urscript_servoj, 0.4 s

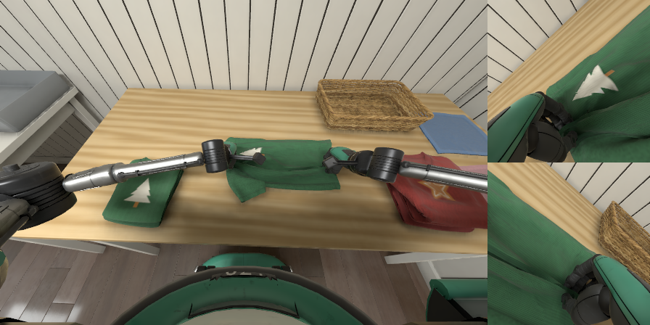R joints 97 81 -123 126 28 -46 77, 430 -294 14, 2 0 -100, 100 -5 2, 0, tips 16 45 120, 21 60 124, 4 61 123, -13 60 122, -28 62 110. L joints 60 38 -82 116 21 -80 77, 449 45 16, 1 1 -100, -100 6 -1, 1, tips 17 -44 120, 21 -60 124, 4 -60 124, -12 -59 121, -27 -61 109. Torso joints 256. Base. Head 0 49. Camera 124 0 498, 57 0 -82, 0 -100 0
servoj([1.6900, 1.4204, -2.1464, 2.1945, 0.4839, -0.8112, 1.3409]) # right
rq_move(255) # right
set_thumb([0.016, 0.045, 0.120]) # right
set_index([0.021, 0.060, 0.124]) # right
set_middle([0.004, 0.061, 0.123]) # right
set_ring([-0.013, 0.060, 0.122]) # right
set_little([-0.028, 0.062, 0.110]) # right
servoj([1.0459, 0.6608, -1.4340, 2.0309, 0.3672, -1.3914, 1.3420]) # left
rq_move(252) # left
set_thumb([0.017, -0.044, 0.120]) # left
set_index([0.021, -0.060, 0.124]) # left
set_middle([0.004, -0.060, 0.124]) # left
set_ring([-0.012, -0.059, 0.121]) # left
set_little([-0.027, -0.061, 0.109]) # left
set_torso([0.256])
set_base([0.000, 0.000, 0.0000])
set_head([-0.0009, 0.8493])

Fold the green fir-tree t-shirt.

servoj([1.6878, 1.4031, -2.1428, 2.1713, 0.4949, -0.8035, 1.3388]) # right
set_thumb([0.019, 0.065, 0.110]) # right
set_index([0.020, 0.044, 0.118]) # right
set_middle([0.005, 0.054, 0.121]) # right
set_ring([-0.013, 0.057, 0.122]) # right
set_little([-0.028, 0.059, 0.110]) # right
servoj([1.0496, 0.6513, -1.4291, 2.0081, 0.3744, -1.3815, 1.3320]) # left
rq_move(255) # left
set_thumb([0.019, -0.067, 0.110]) # left
set_index([0.020, -0.042, 0.118]) # left
set_middle([0.005, -0.052, 0.121]) # left
set_ring([-0.012, -0.056, 0.121]) # left
set_little([-0.027, -0.058, 0.109]) # left
set_base([0.000, 0.000, 0.0002])
set_head([-0.0009, 0.8478])
